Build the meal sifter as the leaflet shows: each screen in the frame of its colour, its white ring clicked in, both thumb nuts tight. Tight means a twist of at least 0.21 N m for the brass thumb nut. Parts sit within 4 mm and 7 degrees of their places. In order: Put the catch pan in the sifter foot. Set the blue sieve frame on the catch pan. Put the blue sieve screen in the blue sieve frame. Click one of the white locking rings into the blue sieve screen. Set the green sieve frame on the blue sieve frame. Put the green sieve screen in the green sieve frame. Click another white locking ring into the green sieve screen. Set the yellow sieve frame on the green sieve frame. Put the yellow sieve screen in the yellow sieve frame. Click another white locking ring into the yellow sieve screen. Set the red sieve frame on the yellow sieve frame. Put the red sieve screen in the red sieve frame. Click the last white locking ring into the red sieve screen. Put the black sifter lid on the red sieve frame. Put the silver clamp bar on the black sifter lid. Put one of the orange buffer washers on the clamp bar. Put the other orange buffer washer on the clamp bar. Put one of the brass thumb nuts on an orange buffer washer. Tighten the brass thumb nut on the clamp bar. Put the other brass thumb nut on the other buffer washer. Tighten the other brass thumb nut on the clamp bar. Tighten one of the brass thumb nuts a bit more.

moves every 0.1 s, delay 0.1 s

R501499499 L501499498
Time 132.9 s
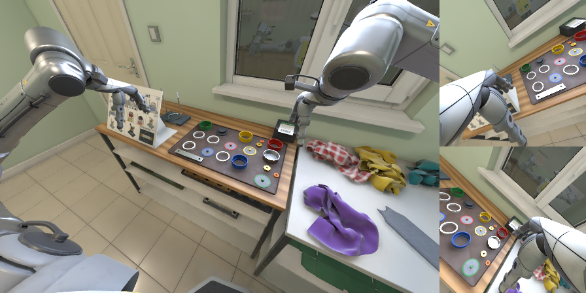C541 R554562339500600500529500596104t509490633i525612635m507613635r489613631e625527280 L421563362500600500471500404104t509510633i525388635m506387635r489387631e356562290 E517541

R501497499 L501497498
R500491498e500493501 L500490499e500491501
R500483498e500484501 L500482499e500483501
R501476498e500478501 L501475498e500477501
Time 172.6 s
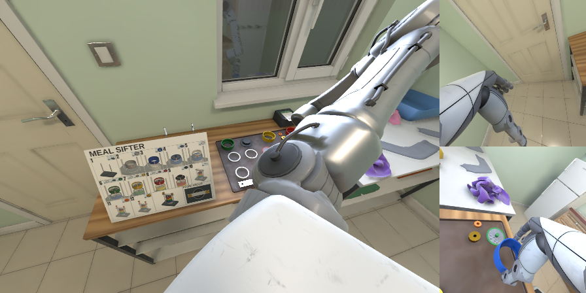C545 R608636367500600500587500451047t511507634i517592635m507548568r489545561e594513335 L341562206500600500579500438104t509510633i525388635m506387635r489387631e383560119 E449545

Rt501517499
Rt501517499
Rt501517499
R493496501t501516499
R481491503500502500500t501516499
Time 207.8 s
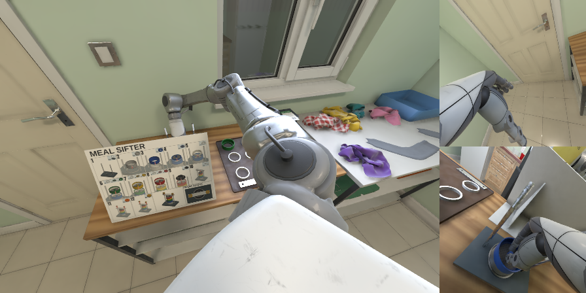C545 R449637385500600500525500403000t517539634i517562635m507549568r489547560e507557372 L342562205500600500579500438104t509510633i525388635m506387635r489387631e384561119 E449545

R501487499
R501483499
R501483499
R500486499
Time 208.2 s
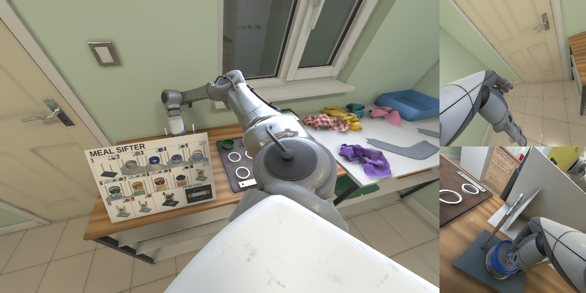C545 R449632385500600500525500403000t517539634i517562635m507549568r489547560e508555372 L342562205500600500579500438104t509510633i525388635m506387635r489387631e384561119 E449545

R500490499
R501494499
R501496500
hold
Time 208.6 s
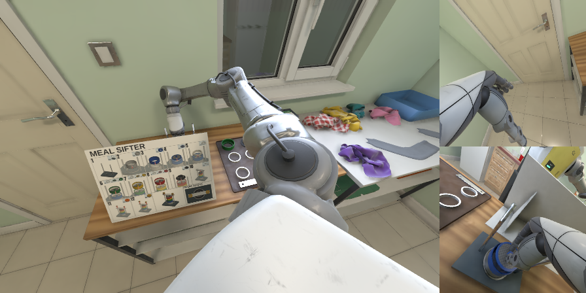C545 R448628385500600500525500403000t517539634i517562635m507549568r489547560e509552372 L342562205500600500579500438104t509510633i525388635m506387635r489387631e384561119 E449545

hold
hold
R503502501
R504505502
R503505501
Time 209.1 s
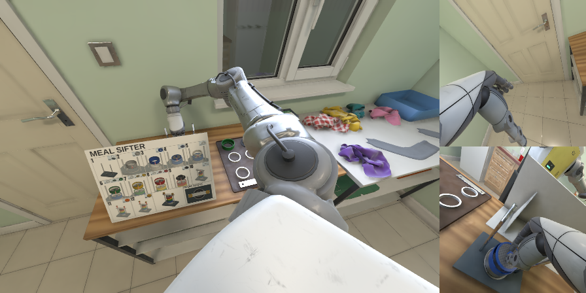C545 R449629385500600500525500403000t517539634i517562635m507549568r489547560e509553372 L342562205500600500579500438104t509510633i525388635m506387635r489387631e384561119 E449545

R502504500
R501504500
R501507500
R501510499
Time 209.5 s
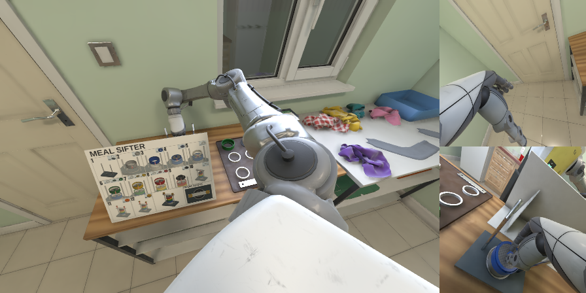C545 R449631386500600500525500403000t517539634i517562635m507549568r489547560e509554372 L342562205500600500579500438104t509510633i525388635m506387635r489387631e384561119 E449545

R501512499
R501512500
R501508500
hold
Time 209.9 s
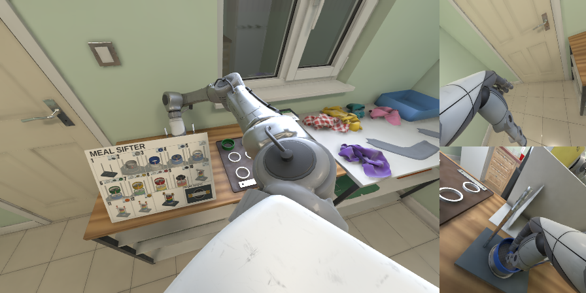C545 R449636385500600499525499403000t517540634i517563635m507549568r489547560e508557372 L342562205500600500579500438104t509510633i525388635m506387635r489387631e384561119 E449545

hold
hold
Rt501504499i501495498
Rt500501500i500499500
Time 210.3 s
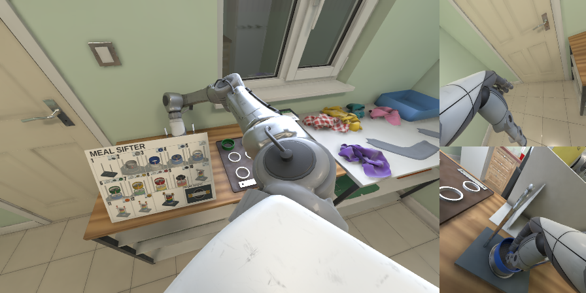C545 R449636385500600500525500403000t517540634i517563635m507549568r489547560e508557372 L342562205500600500579500438104t509510633i525388635m506387635r489387631e384561119 E449545

Rt500499500i500501500
hold
Rt500499500i500501500
Rt500498500
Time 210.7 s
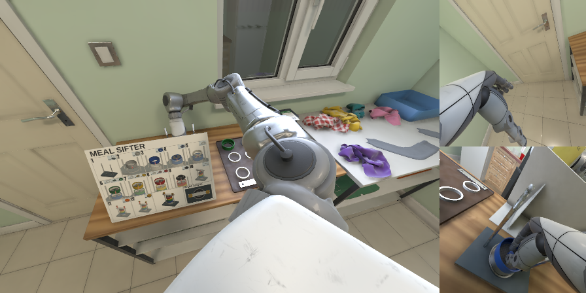C545 R449636386500600500525500403002t517538634i517565635m507549568r489547560e508557372 L342562205500600500579500438104t509510633i525388635m506387635r489387631e384561119 E449545

Ri500502500
Ri500501500
Rt500498500m500499503r500499503
Rm500497505r500497506
R501498499t500498500m500499508r500497507
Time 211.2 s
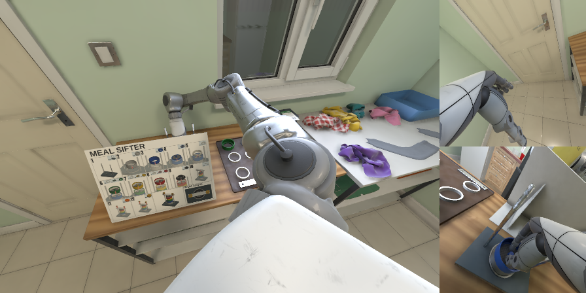C545 R449636386500600500525500403005t516536634i517566635m507548568r489546560e508557372 L342562205500600500579500438104t509510633i525388635m506387635r489387631e384561119 E449545

R501495499m500500505r500498507
R501488500i500501500m499500503r500500506
R501479500m499500502r500500504
R501467499t499497500i499504500m500500502
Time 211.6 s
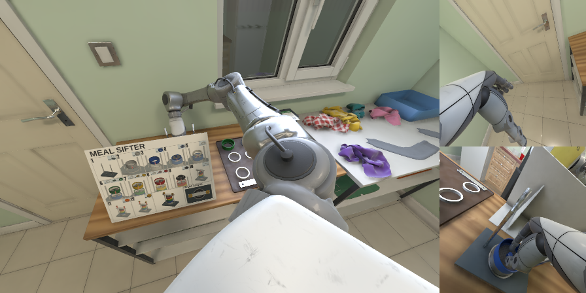C545 R449634385500600500525500403006t516535634i517566635m507547575r489543569e508556372 L342562205500600500579500438104t509510633i525388635m506387635r489387631e384561119 E449545

R501453499t499493500i499507500m500500502
R502444499t498490500i499510500m500500502
R501441499t498489500i499511500m500500502e502470500
R504443502500499500500t498489500i500511500m500500502e501471499
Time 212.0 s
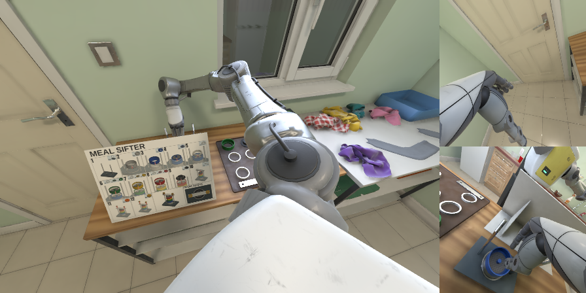C545 R449616385500600500525500403015t515529634i516573635m507547578r489543571e512546373 L342562205500600500579500438104t509510633i525388635m506387635r489387631e384561119 E449545

R509445506500497500500t498489500i500511500
R519451512499495499500t498489500i500511500
R530459520499492499500t498489500i500511500
R540475523500490499500t498489500i500511500
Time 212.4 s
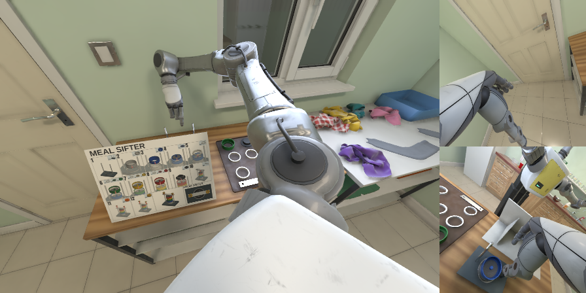C545 R453593388500600500529500404036t513515634i516587636m507547580r489543571e515534373 L342562205500600500579500438104t509510633i525388635m506387635r489387631e384560119 E449545

R548491523500488500500t498489500i500510500
R552507517500489500500i500507500
R553520507500491499500
R551528499500493499500
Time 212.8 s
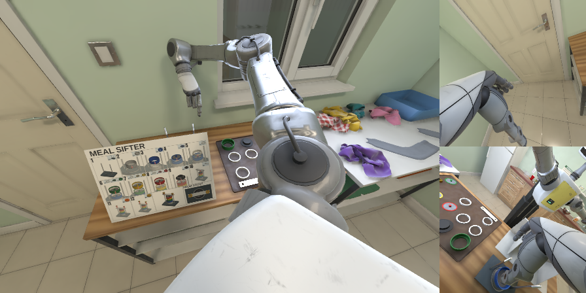C545 R471588397499600500543500410055t511502634i516600636m507547580r489543571e526530372 L342562205500600500579500438104t509510633i525388635m506387635r489387631e384561119 E449545

R548531494500495499500
R546533491500496499500
R545533490500496500500e531502495
R546533491500496500500e529501494
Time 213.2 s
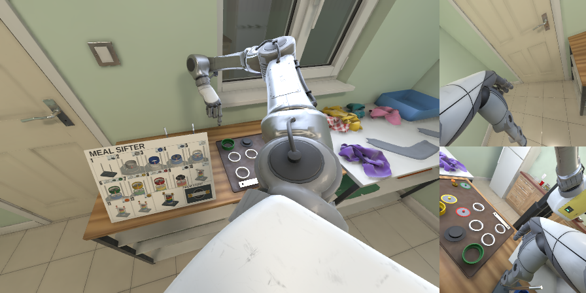C545 R491601396500600500551500414057t510501634i516601636m507547580r489543571e542532371 L342562205500600500579500438104t509510633i525388635m506387635r489387631e384561119 E449545

R546533490499496500500e528502493
R546534490499496500500
R546533490500496500500
R545533491500496500500
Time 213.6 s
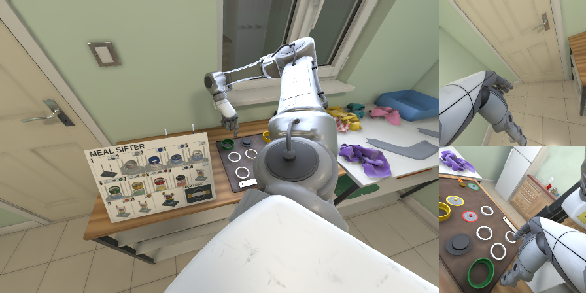C545 R510616392500600500556500417057t510501634i516601636m507547580r489543571e556532368 L342562206500600500579500438104t509510633i525388635m506387635r489387631e384561119 E449545

R545533490500496500500
R543531491500496500500
R538526492500497500500
R530521493500497500500
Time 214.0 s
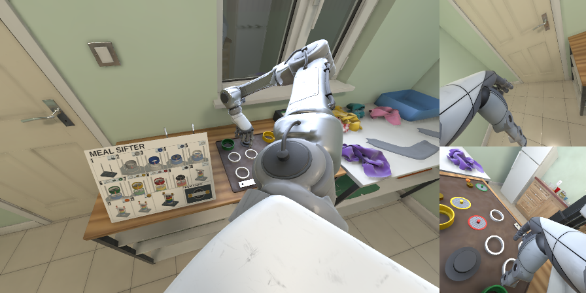C545 R529630389500600500561500421057t510501634i516601636m507547580r489543571e565533364 L341562206500600500579500438104t509510633i525388635m506387635r489387631e384561119 E449545

R522516494
R515510496500499500500
R508505498
R504502499
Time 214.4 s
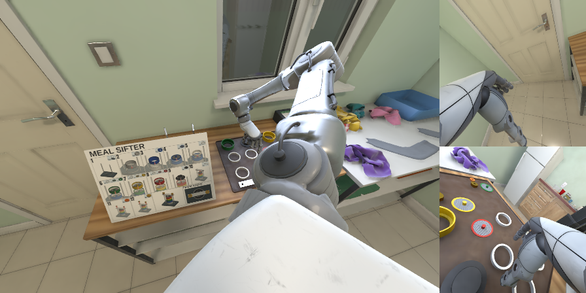C545 R539638387500600500563500423057t510501634i516601636m507547580r489543571e568534363 L341562206500600500579500438104t509510633i525388635m506387635r489387631e384561119 E449545

hold
hold
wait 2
R501501495
R502505492
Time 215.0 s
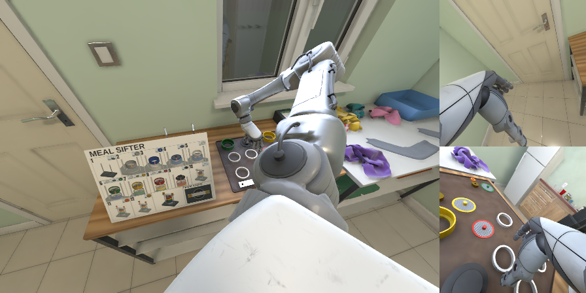C545 R540639386500600500563500423057t510501634i516601636m507547580r489543571e569534363 L341562206500600500579500438104t509510633i525388635m506387635r489387631e384561119 E449545

R503512494
R502517498
R501519500
R500518499
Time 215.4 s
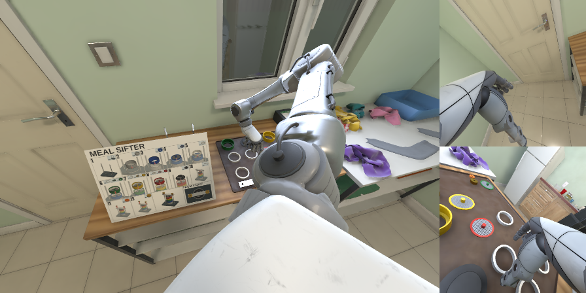C545 R541643385500600500563500423057t510501634i516601636m507547580r489543571e568536364 L341562206500600500579500438104t509510633i525388635m506387635r489387631e384561119 E449545

R500512499
R500506499
hold
hold
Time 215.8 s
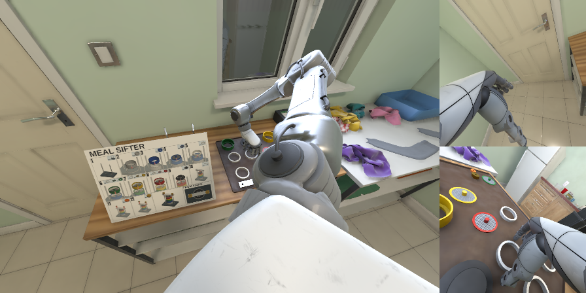C545 R541649385500600499563500423057t510501634i516601636m507547580r489543571e566539365 L341562206500600500579500438104t509510633i525388635m506387635r489387631e384561119 E449545

Rt500499500i500499500
Rt500502500i500496500
hold
Ri500496500
Rt500502500i500496500
Rt500502500i500496500
Ri500496500
Rt500502500i500496500
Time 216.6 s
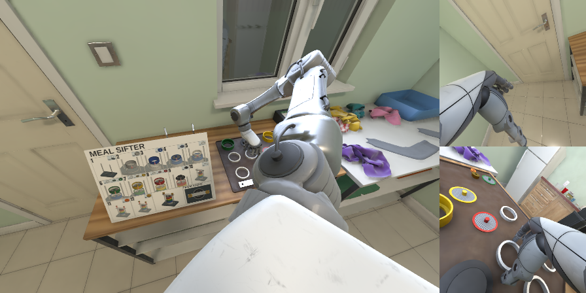C545 R541649385500600500563500423050t511504634i516593636m507547580r489543571e566539365 L341562206500600500579500438104t509510633i525388635m506387635r489387631e384561119 E449545

Ri500496500
Rt500502500i500496500
Ri500496500
Rt500502500i500495500
hold
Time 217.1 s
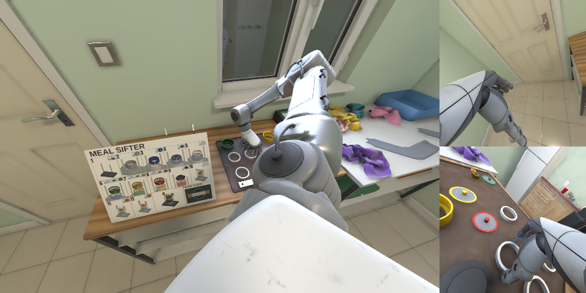C545 R541649385500600500563500423046t511506634i516588636m507547580r489543571e566539365 L341562206500600500579500438104t509510633i525388635m506387635r489387631e384561119 E449545

Rt499500500i500498500
Rt500505500i501494499m500500499r500500499
Rt500511500i501489499m500500496r500500497
Rt500513500i501488499
R501496499t501514500i501488499m500500496r500500497
